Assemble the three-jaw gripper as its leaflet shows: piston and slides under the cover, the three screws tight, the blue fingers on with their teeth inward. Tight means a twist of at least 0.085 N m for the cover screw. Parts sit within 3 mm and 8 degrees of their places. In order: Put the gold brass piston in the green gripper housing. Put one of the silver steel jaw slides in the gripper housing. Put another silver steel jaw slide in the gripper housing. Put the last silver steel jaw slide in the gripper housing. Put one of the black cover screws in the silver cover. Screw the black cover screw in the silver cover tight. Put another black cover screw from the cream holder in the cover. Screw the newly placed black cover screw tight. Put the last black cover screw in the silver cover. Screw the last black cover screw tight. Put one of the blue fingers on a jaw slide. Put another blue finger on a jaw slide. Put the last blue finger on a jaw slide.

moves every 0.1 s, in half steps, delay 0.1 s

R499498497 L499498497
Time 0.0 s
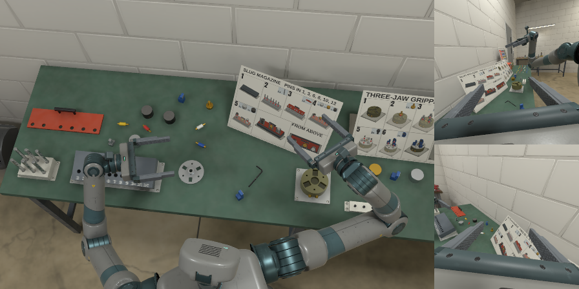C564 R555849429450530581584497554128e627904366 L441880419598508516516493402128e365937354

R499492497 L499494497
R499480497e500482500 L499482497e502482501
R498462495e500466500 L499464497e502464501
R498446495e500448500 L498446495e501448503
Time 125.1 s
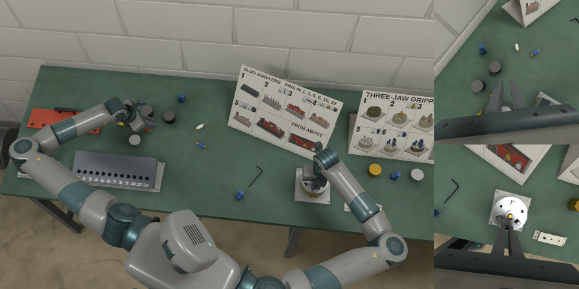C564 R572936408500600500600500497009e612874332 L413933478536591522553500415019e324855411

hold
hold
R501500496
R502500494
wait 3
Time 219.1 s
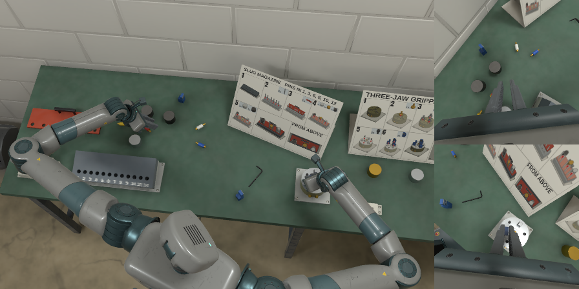C564 R567932416484591538592500539012e618873316 L413933478536591522553500415019e324855411

R499510497
hold
hold
R501498498
hold
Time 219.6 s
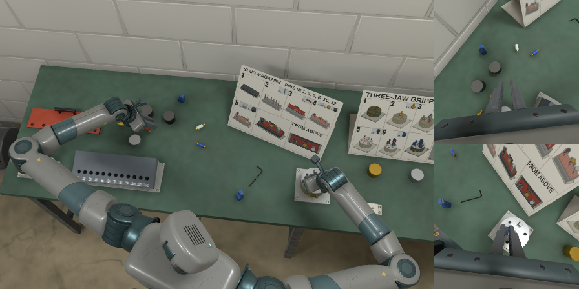C564 R567933416484591538592500539012e618873315 L413933478536591523553500415019e324855411

hold
hold
R499498497500500500515
R499498497500500500508
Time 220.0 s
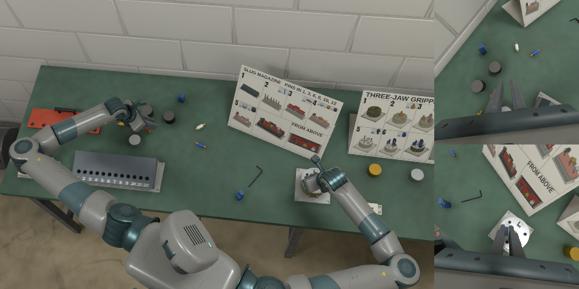C564 R567933416484591538592500539012e618873316 L413933478536591522553500415019e324855411

hold
hold
R501498496
R503488492
R505478487
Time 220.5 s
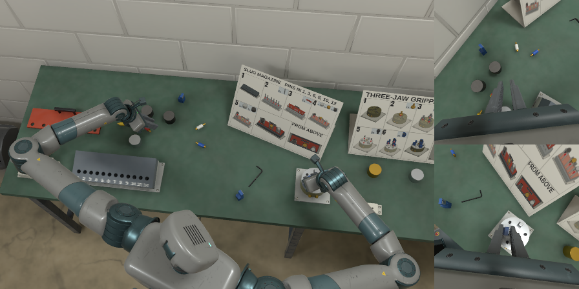C564 R567933416484591538592500539020e618873315 L413933478536591522553500415019e324855411

R507462481
R508454477
R507462481
R505478487
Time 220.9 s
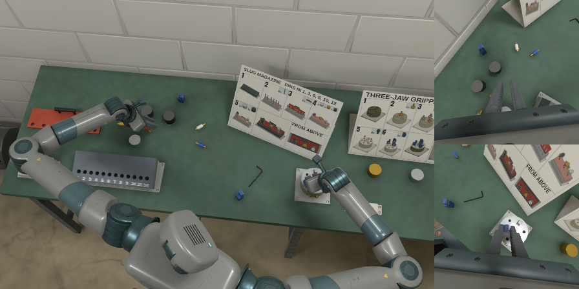C564 R568927413484591538592500539020e619870313 L413933478536591522553500415019e324855411

hold
hold
hold
R522496480500504500500 L513496517500492500527
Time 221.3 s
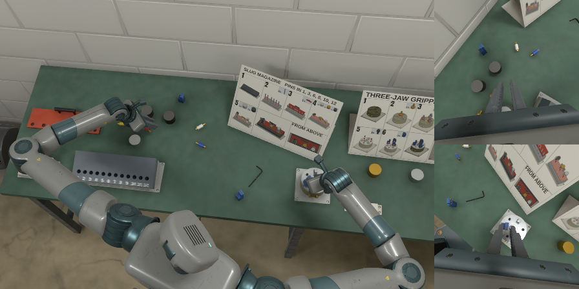C564 R568925413484591538592500539020e620869312 L413933478536591522553500415019e324855411

R546492461502508501500 L528492542500484500500
R575490440502514501500 L544490567500476500500
R590488426502518501500 L554488581500472500500
R600488417500520500500 L559488591502468501500
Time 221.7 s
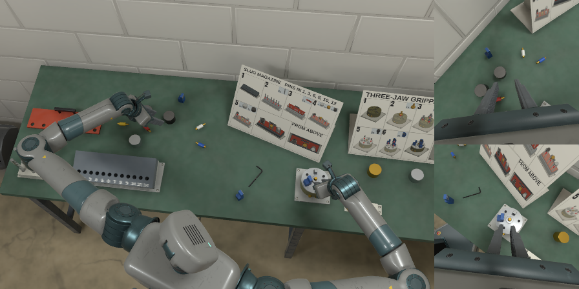C564 R579924404487591540595500532020e622866299 L420932489533591526563499422046e331862418

R603486414500520500500 L561488596501464503500
R603486414500518500500 L561488598501464503500
R603486414500518500500 L561488596502464501500
R603486414500520500500 L555488590502466501500
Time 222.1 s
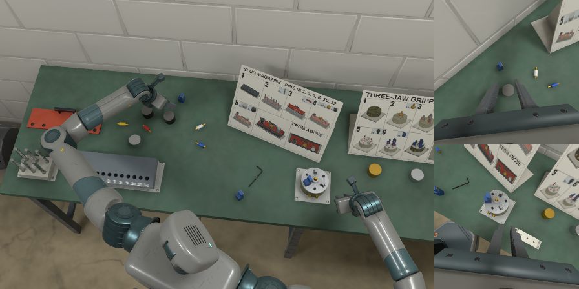C564 R598922389491591541598500521020e622860278 L431930506526591532578499438046e347871430

R602486415500520500500 L550490579502470501500
R597486420500520500500 L539490565502476501500e576510544
R588486425500516500500 L527492548502482501500
R570488440500514500500 L514494526
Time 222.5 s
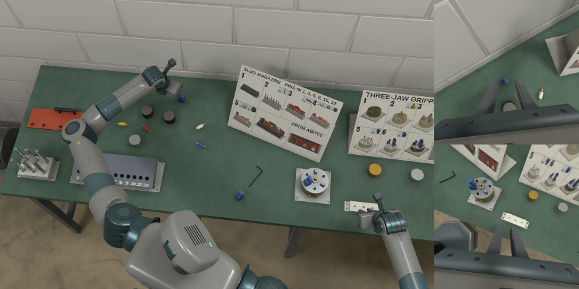C564 R615920375496591542600500509020e619853261 L439929519521591536587499451046e360874439

R552490455500510500500 L505498510
R528496474500506500500
hold
R501498496
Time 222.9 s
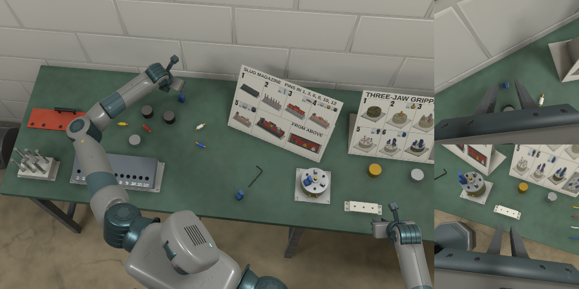C564 R622919369498590543600500504020e617850255 L439929520520591536588500453046e362874439

hold
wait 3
R496498499
L496498501
hold
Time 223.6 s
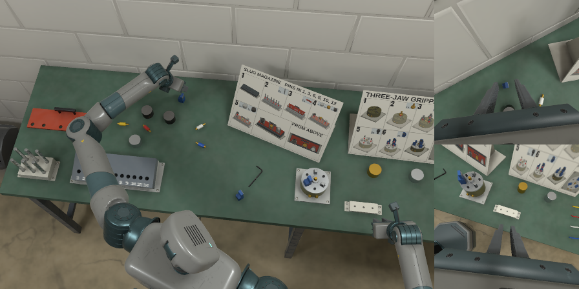C564 R622919369498591542600500504020e617850255 L439929520520591537588500452046e362874439

hold
hold
L492514504487496506500
L486530510474494514500
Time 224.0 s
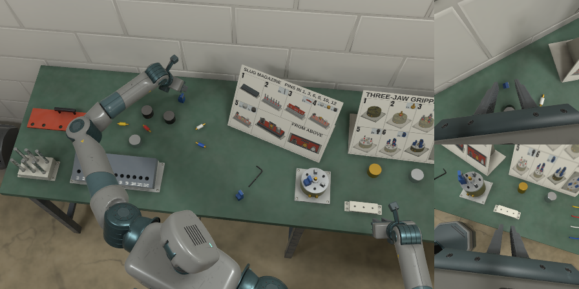C564 R622919369498591542600500504020e617850255 L439929520520591536588500453046e363874440

R498498499 L485542514466492518500
L485546512464492519500
L485546507464492519500
L487546502464494519500
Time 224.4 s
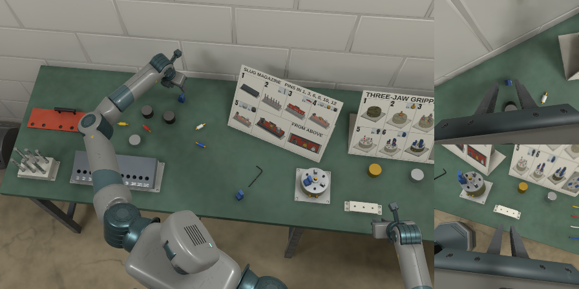C564 R622919369498591542600500504020e617850255 L437937523509598517590500457046e378874446

L488552498472494513500
L493560495482496508500
L495560496
L497552497
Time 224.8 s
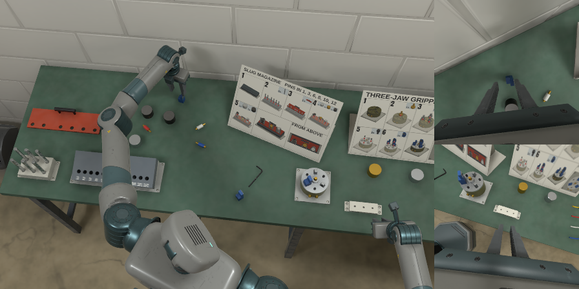C564 R622919369498591542600500504020e617850255 L435947523501600500592499460046e391875449

L496532499501500503500
hold
L500502500
hold
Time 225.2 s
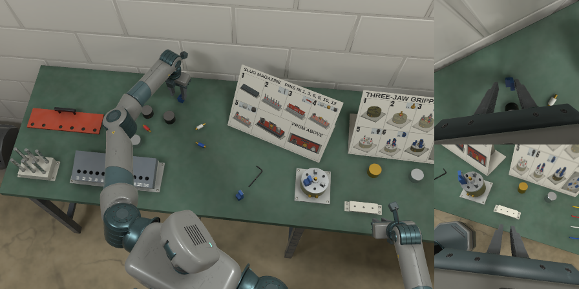C564 R622919369498591542600500504020e617850255 L435953523500600500592500460046e393877449

hold
L498466499503500499500
L497434501506500496500
L501420504518502492500
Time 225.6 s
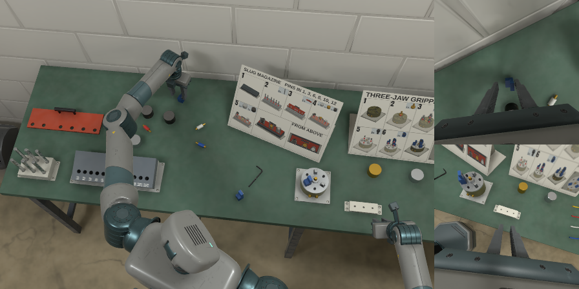C564 R622919369498591542600500504020e617850255 L435950523500600501591500460046e390875449

L501430503528504487500
L506448494533504484500
L512464485535504480500
L516494485535506480500
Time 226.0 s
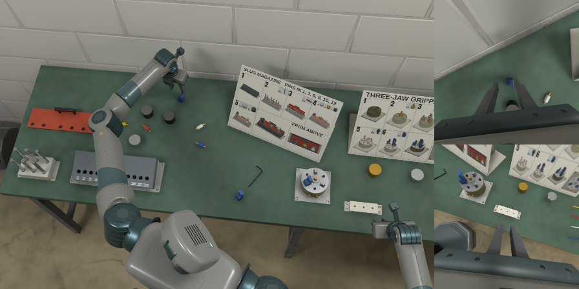C564 R622919369498590543600500504020e617850255 L436938523507598518591501458046e374874445

L514524490534506482500
L510552495526504486500
L504564499516502491500
L502562501
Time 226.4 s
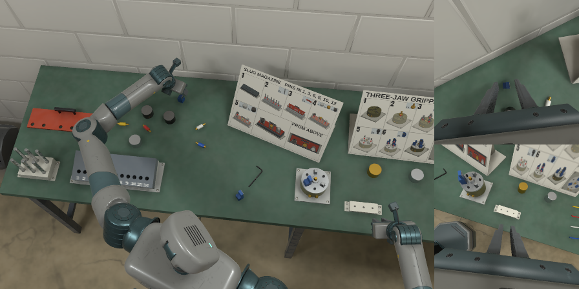C564 R622919369498591542600500504020e617850255 L438943522517592536590500456046e365880439

L500550500
L501530498
hold
hold
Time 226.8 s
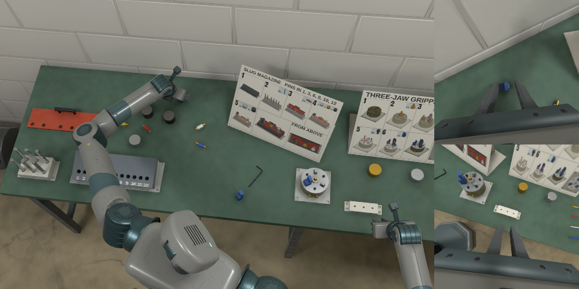C564 R622919369498591542600500504020e617850255 L439951522519591537589500455046e365883438

hold
L497498497500500500460
L496498499500500500460
L498498499500500500460
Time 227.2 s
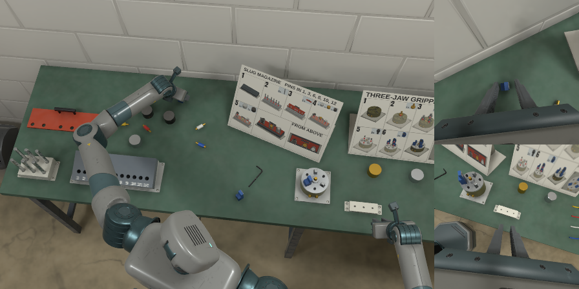C564 R622919369498591542600500504020e617850255 L439951522519591537589500455014e365883438

L498498499500500500486
hold
hold
L499470497
L501440496
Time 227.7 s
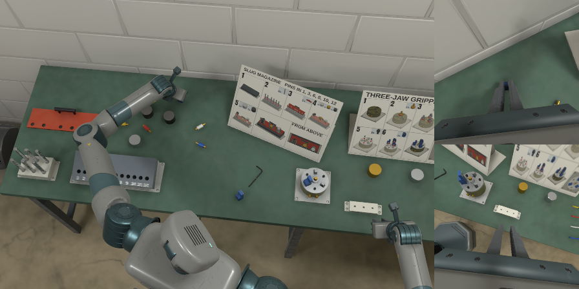C564 R622919369498591542600500504020e617850255 L439951522518591537589500455012e365882438

L515414486501506498500
L538408471500514500500
L564422453500522500500
L585442439500524500500
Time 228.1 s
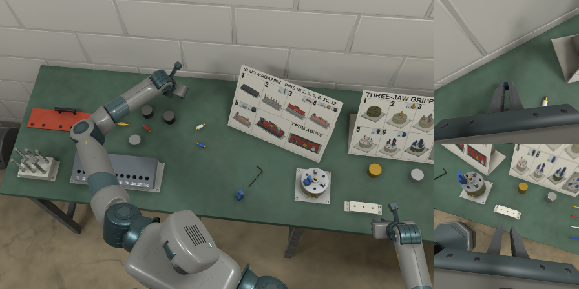C564 R622918369498591542600500504020e617850255 L444936518521591536586500449012e364877439

L600462427498526499500
L605470425498526499500
L606472423498526499500
L606474423500526500500
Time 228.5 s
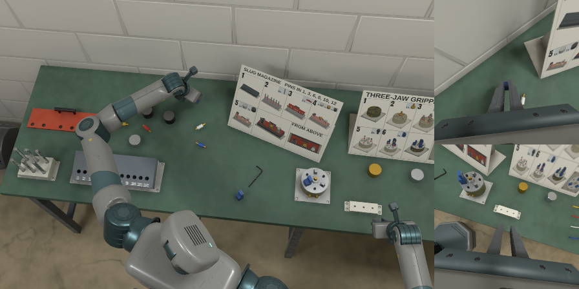C564 R622919369498591542600500504020e617850255 L463930505527591532577500436012e371878442

L604474422500526500500
L604474422500526500500e562500522
L604474422498526499500
L603472424498528499500
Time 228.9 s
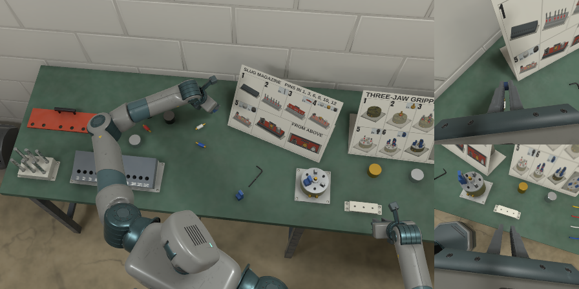C564 R622919369498591542600500504020e617850255 L482925492531591528566500425012e381878446

L603474424500528500500
L603472424501526498500
L604474422501526498500
L602474422499526497500
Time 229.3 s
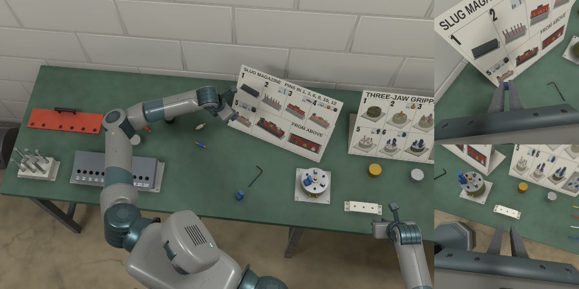C564 R622919369498591542600500504020e617850255 L501921478535591522552500415012e395878449

L601472424500526500500
L601472424500526500500
L603472424500526500500
L602474422501526498500
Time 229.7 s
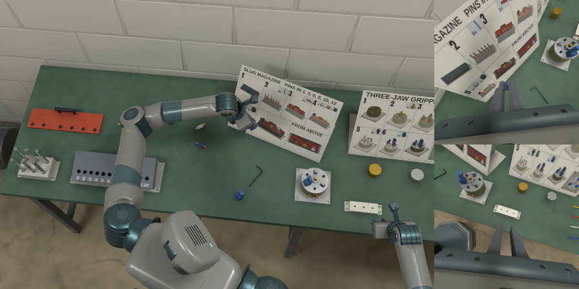C564 R622919369498591542600500504020e617850255 L520916464538591516538500407012e412877451

L601474424501526498500
L601472424501526498500
L601472424500526500500
L602474422498526499500
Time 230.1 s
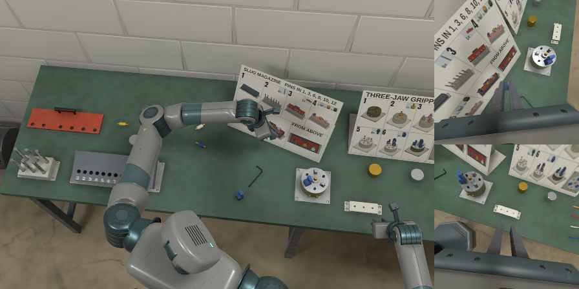C564 R622919369498591542600500504020e617850255 L539912451540591509522500403012e430875449

L602474422501526498500
L601478424501526498500
L601482424501526498500
L600492423501526498500
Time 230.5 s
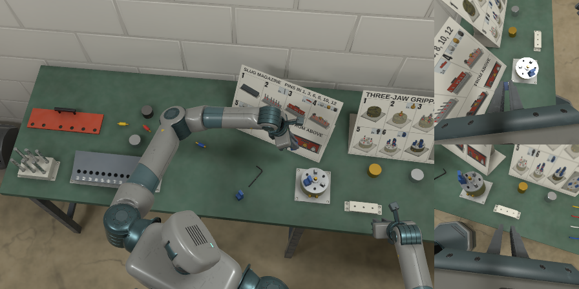C564 R622919369498591542600500504020e617850255 L558909437541591502506500400012e449871445

L597512424501526498500
L588534432501526498500
L562560450501520498500
L533576472501514498500
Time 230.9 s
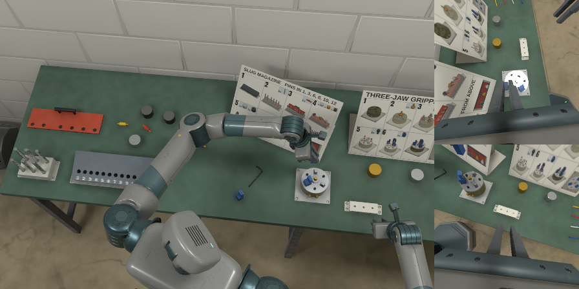C564 R622919369498591542600500504020e617850255 L574914425541591496490500400012e464872437

L508570488
L499550497
L496530499
L496516499
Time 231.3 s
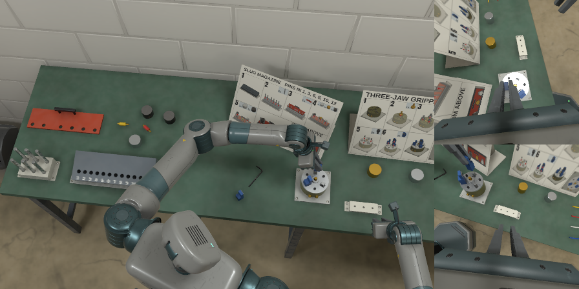C564 R622919369498591542600500504020e617850255 L576925424542591495488500401012e464878435

L498506499
L496502499
hold
hold
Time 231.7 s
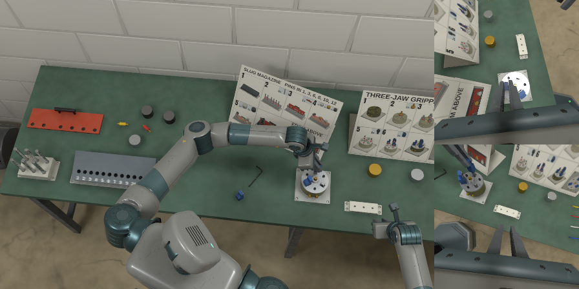C564 R622919369498591542600500504020e617850255 L576926423542591495488500401012e464878435

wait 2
L498498499
L497502501499502502500
L497506503
L497506503
